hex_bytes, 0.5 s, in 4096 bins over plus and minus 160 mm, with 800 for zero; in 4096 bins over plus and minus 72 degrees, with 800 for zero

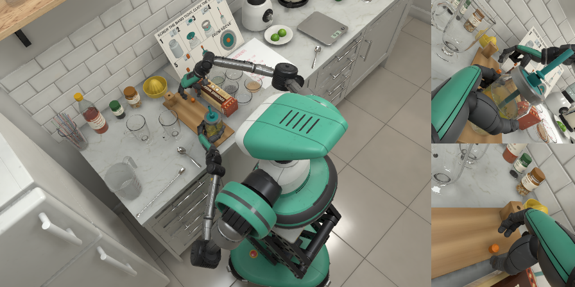R -269 1256 1020, -1 100 -4, -100 -1 -4, 45, tips 15 17 125, 24 76 125, 7 77 126, -10 40 66, -22 39 60. L -159 1241 834, 44 8 89, 90 0 -44, 72, tips 15 -4 124, 21 -91 126, 4 -92 125, -12 -93 122, -27 -90 109. Base. Camera 2229, -11 85 51, 99 12 0

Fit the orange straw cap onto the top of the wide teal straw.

7D18198298127CD7ED87C80080080080080080080080080080080080080080080080080080080080080066D800800800800800800800800800800800800800800800800800800
